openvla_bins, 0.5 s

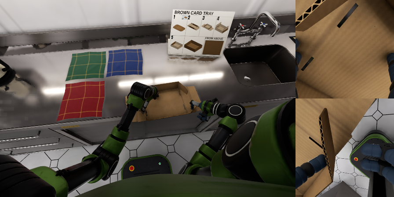R 284 81 804, -26 27 93, 72 69 1, 44, tips 0 -31 130, 12 30 131, -12 29 130. L 14 28 849, -1 48 88, 69 -63 35, 126, tips 0 75 146, 12 -75 147, -12 -74 147. Base. Camera 773, 0 -48 -88

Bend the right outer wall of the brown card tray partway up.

126 127 127 128 128 128 89 128 128 128 128 128 128 128 128 128 128 129 130 128 128 128 239 128 127 127 128 129 128 128 129 128 128 128 128
